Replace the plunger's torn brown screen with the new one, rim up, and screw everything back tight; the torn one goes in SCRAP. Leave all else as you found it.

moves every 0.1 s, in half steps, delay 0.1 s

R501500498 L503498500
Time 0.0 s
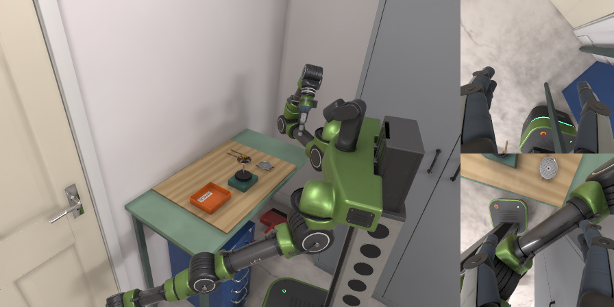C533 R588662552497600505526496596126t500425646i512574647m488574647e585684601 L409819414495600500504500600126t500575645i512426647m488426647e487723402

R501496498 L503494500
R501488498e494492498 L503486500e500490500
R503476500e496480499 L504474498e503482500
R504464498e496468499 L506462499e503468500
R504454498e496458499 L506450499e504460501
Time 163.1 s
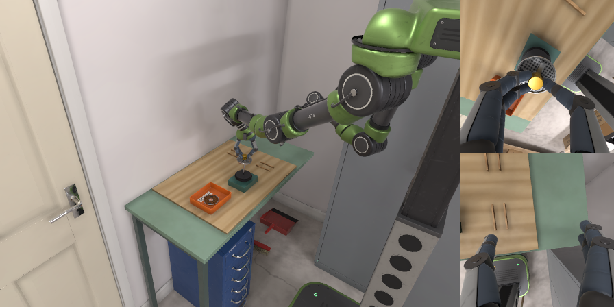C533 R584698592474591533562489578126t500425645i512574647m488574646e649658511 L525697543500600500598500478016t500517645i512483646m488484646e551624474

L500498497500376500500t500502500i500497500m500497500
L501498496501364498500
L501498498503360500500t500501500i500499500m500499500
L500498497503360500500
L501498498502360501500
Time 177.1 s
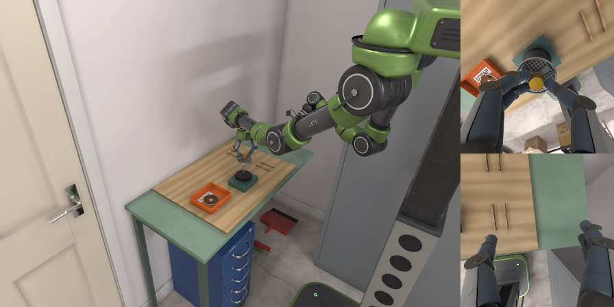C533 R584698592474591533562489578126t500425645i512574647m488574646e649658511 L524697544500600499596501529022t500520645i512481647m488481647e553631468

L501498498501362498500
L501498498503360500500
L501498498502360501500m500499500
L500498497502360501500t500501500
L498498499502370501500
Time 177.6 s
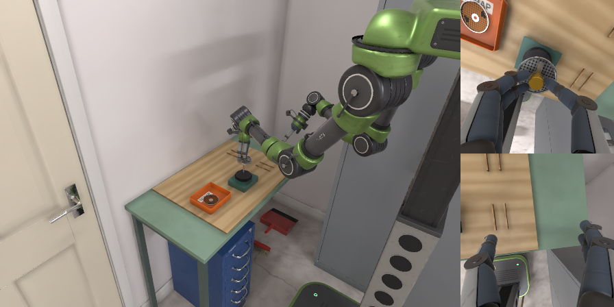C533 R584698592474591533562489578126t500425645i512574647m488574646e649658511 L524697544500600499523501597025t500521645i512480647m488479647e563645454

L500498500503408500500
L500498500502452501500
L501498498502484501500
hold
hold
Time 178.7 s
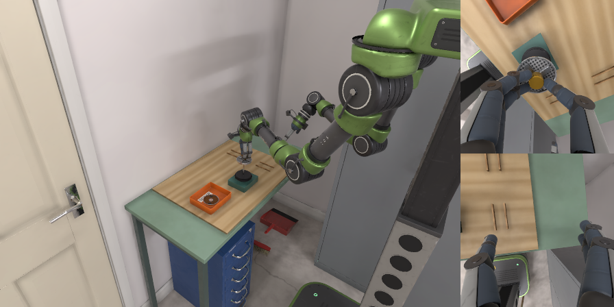C533 R584698592474591533562489578126t500425645i512574647m488574646e649658511 L524696544500600500472500596018t500519646i512483647m488484648e568648450

L502500497500550500500t500488494i500509496m500510495
L502500497498592499500t500488495i500510496
L504498498500624500500t500488495i500511496m500511496
L502498497501636498500
L502498497501638498500
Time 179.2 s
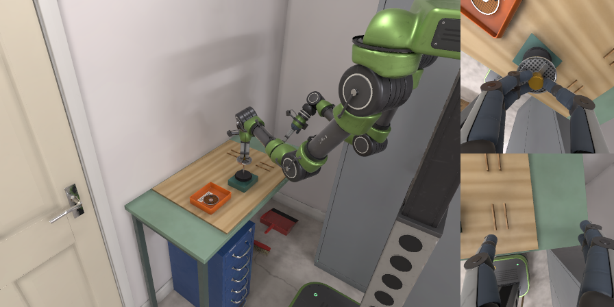C533 R584698592474591533562489578126t500425645i512574647m488574646e649658511 L524697544500600499515501599015t500517645i512484646m488485646e565646452

L502496497501638498500
L502496497501638498500
L502496497501638498500
L502498497501638498500
L504496495501630498500
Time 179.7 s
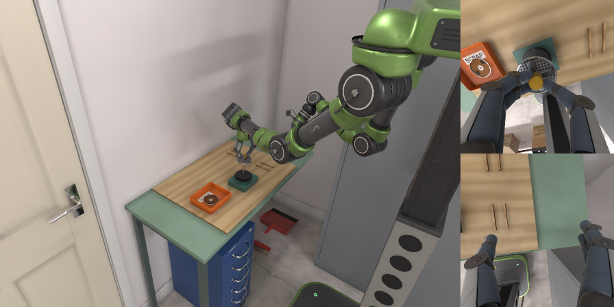C533 R584698592474591533562489578126t500425645i512574647m488574646e649658511 L524697544499600499593501538015t500517645i512484646m488485646e555635464

L504496495500592497500
L504496495498548499500
hold
hold
hold
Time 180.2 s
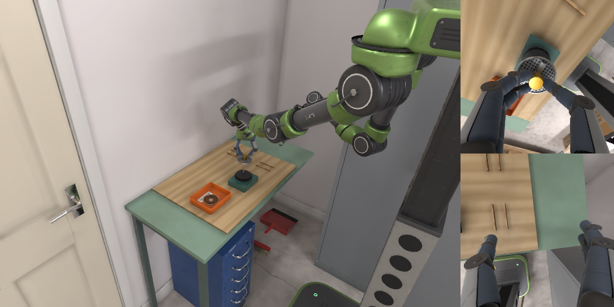C533 R584698592474591533562489578126t500425645i512574647m488574646e649658511 L525697544500600500597500477015t500517645i512484646m488485646e551623474

Lt500491497i500508497m500508497
L500498497500494500500t500497499i500503499m500503499
L498498499500456500500t500501500i500499500m500499500
L498498499502410501500t500502500i500498500m500498500
L500498497502376501500t500503500i500497500m500497500
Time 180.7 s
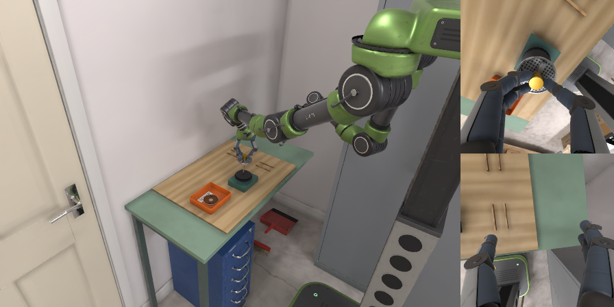C533 R584698592474591533562489578126t500425645i512574647m488574646e649658511 L524697544500600499599500483018t500518645i512483646m488484647e551624474

L501498496501364498500
L501498496501360498500
L500498497501360498500t500499500
L501498498502360501500t500499500i500499500m500498500
L500498500502362501500t500501500i500499500
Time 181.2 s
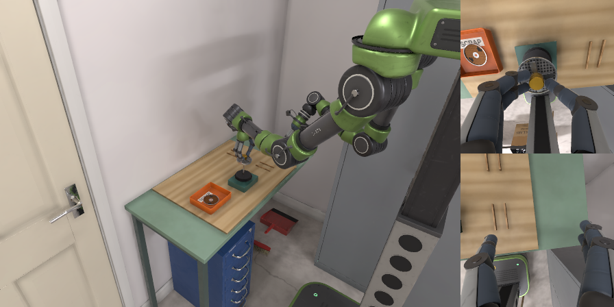C533 R584698592474591533562489578126t500425645i512574647m488574646e649658511 L524697544500600499569501573023t500521645i512481647m488481647e558640458

L501500498502360501500i500499500
L500498497503368500500i500499500
L501498498504408501500
L500498500502452501500
hold
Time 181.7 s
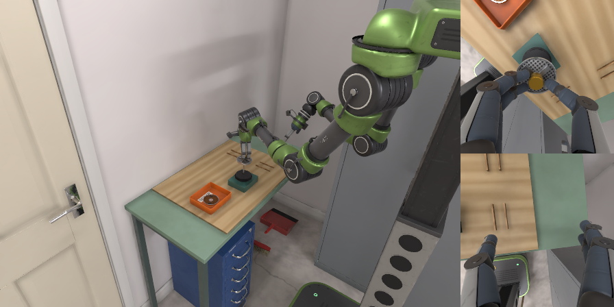C533 R584698592474591533562489578126t500425645i512574647m488574646e649658511 L524697544501600500479500598025t500522645i512479647m488479647e568648450

hold
L500498497500500500500
hold
hold
L502500494
hold
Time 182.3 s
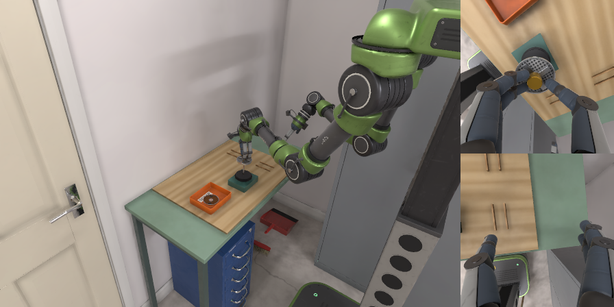C533 R584698592474591533562489578126t500425645i512574647m488574646e649658511 L523697544500600500472500596026t500522645i512479647m488479647e568648451

hold
hold
Lt500497501i500504500m500504500
Lt500496501i500505500m500505500
Lt500496500i500505500m500505500
Lt500494500i500505500m500505500
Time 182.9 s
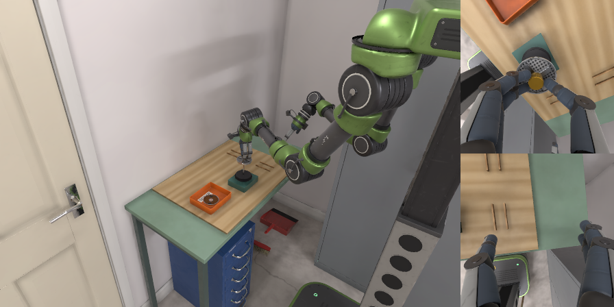C533 R584698592474591533562489578126t500425645i512574647m488574646e649658511 L524697544500600500472500596019t500519646i512483647m488482647e568648450

L500498497500502500500t500497499i500502499m500502499
L500498497500512500500t500493497i500505498m500505498
L501498496500550500500t500488495i500509496m500509496
L502498497500592500500t500487494i500510496m500511496
L504498498501624498500
L504498498501634498500
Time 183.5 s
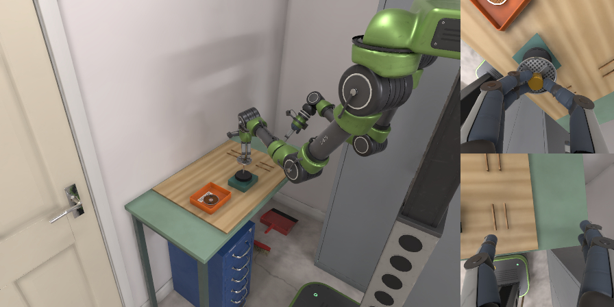C533 R584698592474591533562489578126t500425645i512574647m488574646e649658511 L524697544500600499496501600016t500517645i512484646m488483646e566647451

L504496498501638498500t500489496
L502496497503638500500
L502496497501638498500
L502496497501638498500
L501496496501638498500
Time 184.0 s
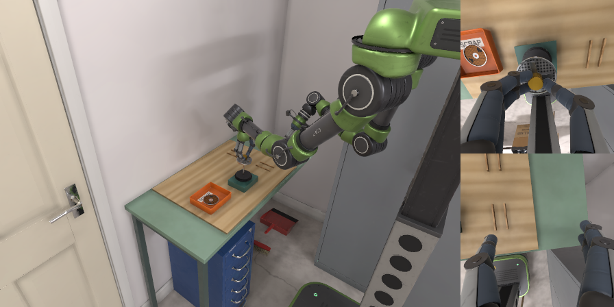C533 R584698592474591533562489578126t500425645i512574647m488574646e649658511 L524697543499600499583501556015t500516645i512484646m488484646e557638461

L502496494500630497500
L504496495500592497500
L504496495498548499500
L504496495500516500500
L502496494
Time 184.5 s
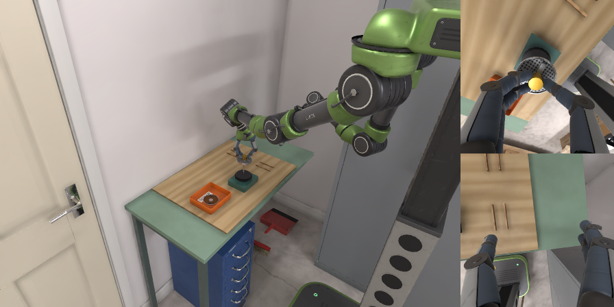C533 R584698592474591533562489578126t500425645i512574647m488574646e649658511 L524697543500600500598500479015t500517645i512484646m488484646e551624474

hold
L501496496t500491497i500508498m500508498
Lt500497499i500503499m500503499
L500496497500494500500t500501500i500499500m500499500
L500498497500456500500t500502500i500498500m500498500
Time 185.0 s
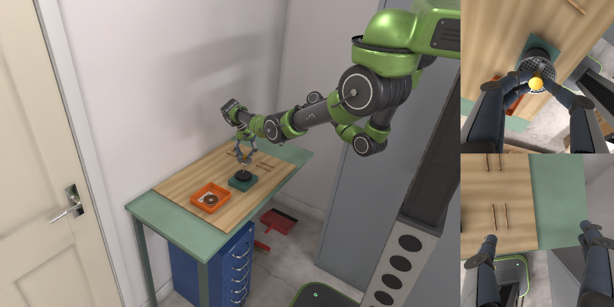C533 R584698592474591533562489578126t500425645i512574647m488574646e649658511 L525697543500600500597500477017t500517645i512483646m488483647e551624474

L500498497500410500500t500503500i500497500m500497500
L501498498500376500500
L501498498503364500500
L501498498503362500500
L500498497503360500500t500501500m500499500
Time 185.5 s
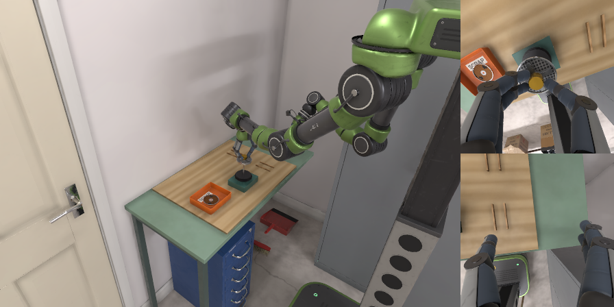C533 R584698592474591533562489578126t500425645i512574647m488574646e649658511 L524697544500600499588501548023t500520645i512480647m488480647e555635464

L500498497501360498500i500499500
L500498497500360500500t500501500
L501498498500360500500
L500498500502368501500
L500498500504408501500
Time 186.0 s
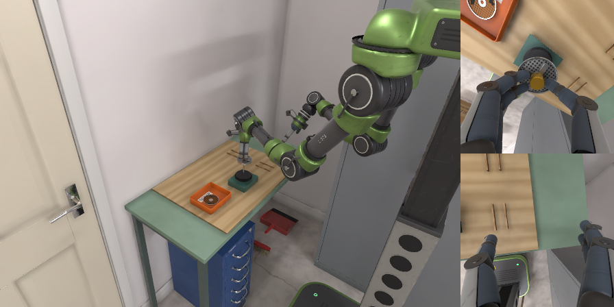C533 R584698592474591533562489578126t500425645i512574647m488574646e649658511 L524697544501600499503501600025t500522645i512479647m488480647e565646452

L500498500503452502500
hold
hold
hold
hold
hold
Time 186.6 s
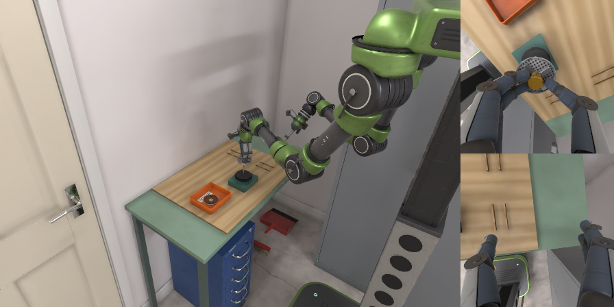C533 R584698592474591533562489578126t500425645i512574647m488574646e649658511 L524697544500600500472500596025t500522645i512479647m488479647e568648450

Lt500496500i500505500m500505500
hold
Lt500496500i500505500m500505500
Lt500501501i500505500m500501500
L501500496500502500500t500490496i500508497m500509497
L501500496500512500500t500478490i500516493m500518493
L502500497498546499500t500474486i500519491m500521491
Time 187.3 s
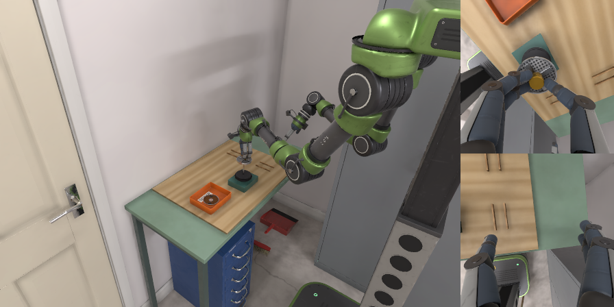C533 R584698592474591533562489578126t500425645i512574647m488574646e649658511 L524697544500600500473500596018t500519646i512484647m488484647e568648450

L502498497498586499500m500520491
L502498497501616498500t500475487i500520491m500521490
L501496498503620500500t500473486i500523490m500523489
L501496498504588498500i500523489m500524489
hold
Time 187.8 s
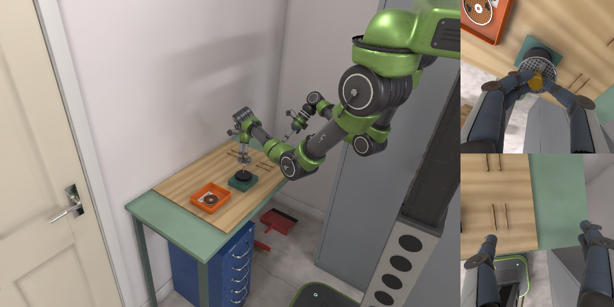C533 R584698592474591533562489578126t500425645i512574647m488574646e649658511 L524697544500600499530501595014t500516644i512485646m488485646e563645453

L501496498501516498500m500523489
hold
hold
L502496497502526501500
L502496497502548501500
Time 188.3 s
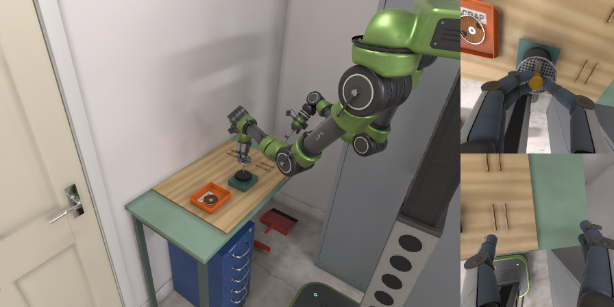C533 R584698592474591533562489578126t500425645i512574647m488574646e649658511 L524697544501600500549500587014t500516644i512485646m488485646e561644455

L502496497500546500500
hold
hold
Li500525488m500521490
hold
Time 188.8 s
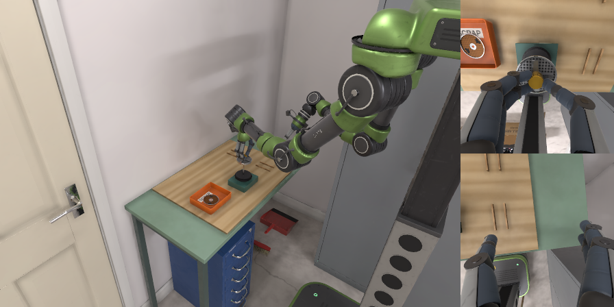C533 R584698592474591533562489578126t500425645i512574647m488574646e649658511 L524697544500600499567500574014t500516644i512484646m488487646e559641458

Lt500479490i500520492m500516493
Lt500493497i500507498m500506498
Lt500501500i500499500m500499500
Lt500502500i500498500m500498500
Lt500503500i500497500m500497500
Lt500503500i500497500m500496500
Lt500513501i500488500m500484500
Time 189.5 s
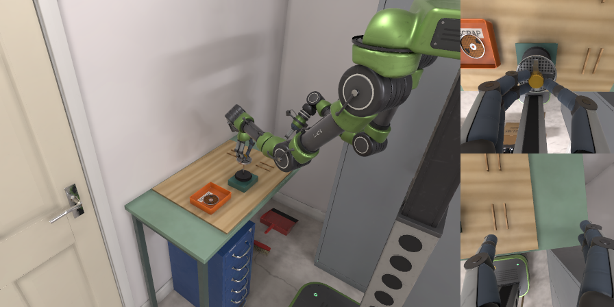C533 R584698592474591533562489578126t500425645i512574647m488574646e649658511 L524697544500600500567500574020t500519644i512480647m488483646e559641458

Lt500521501i500481500m500477500
Lt500527501i500475500m500473500
Lt500519501
Lt500510500i500489499
hold
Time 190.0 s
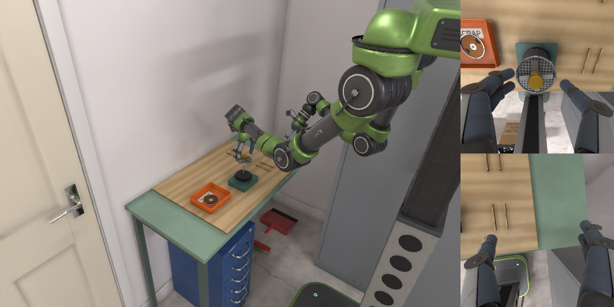C533 R584698592474591533562489578126t500425645i512574647m488574646e649658511 L524697544500600500567500574075t500547646i512455647m488455647e559641458

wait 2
L500498497
L500494497
L500488497
L501478496502498501500
L499468492
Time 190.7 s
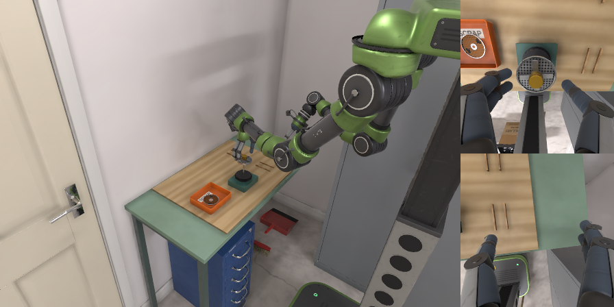C533 R584698592474591533562489578126t500425645i512574647m488574646e649658511 L524696544500600499567500574079t500549645i512452646m488453647e559641458

L495460478503496502500
L490458459506496505500
L479464430510496510500
L473474405514496514500
L465486386518496516500
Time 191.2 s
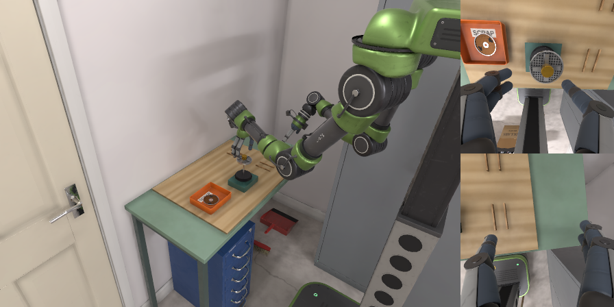C533 R584698592474591533562489578126t500425645i512574647m488574646e649658511 L522688536496600504565500576079t500549645i512452646m488453647e561645452

L463496376519496518500
L461512375518496519500
L461524375518496519500
L463536376518496519500
L463540379518496519500
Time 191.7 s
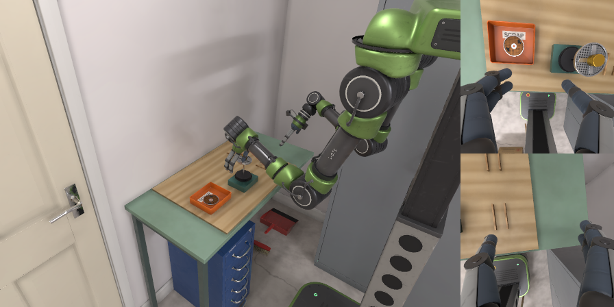C533 R584698592474591533562489578126t500425645i512574647m488574646e649658511 L513689511482597518563497577079t500549645i512452646m488453646e570655430

L467538390516496518500
L472534404515496517500
L479524427510498513500
L486518450507498508500
L493508474
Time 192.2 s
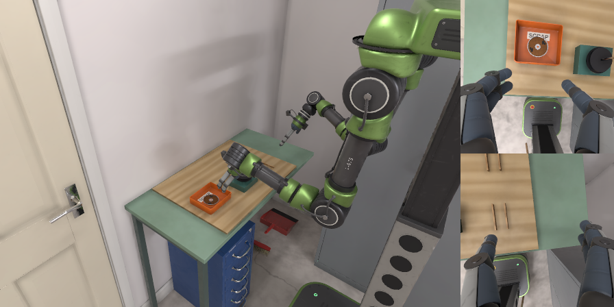C533 R584698591474591533562489578126t500425645i512574647m488574646e649658511 L506697490471591528562496578079t500549645i512452646m488453646e583659414

hold
hold
hold
hold
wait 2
L502500501
